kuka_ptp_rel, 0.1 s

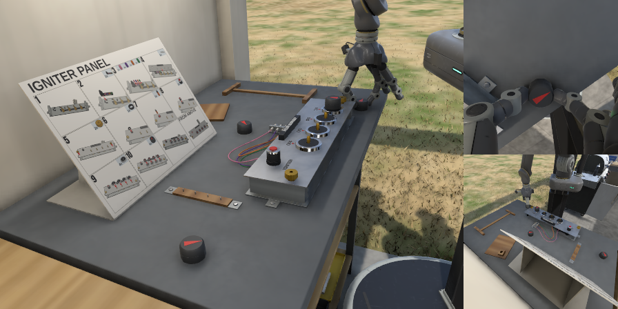R joints 32 33 -30 139 49 22 43, 225 -297 29, -1 0 -100, -93 -36 1, 34, tips 0 -30 175, 30 113 166, 0 28 177, -30 111 168. Torso joints 827. Base. Camera 538 795 428, 8 -89 -46, -100 -5 -8

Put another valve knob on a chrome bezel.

GRIP(19.2)
SET_index({index_x 0.0, index_y -2.4, index_z 1.3})
SET_ring({ring_x 0.0, ring_y -2.1, ring_z 1.4})
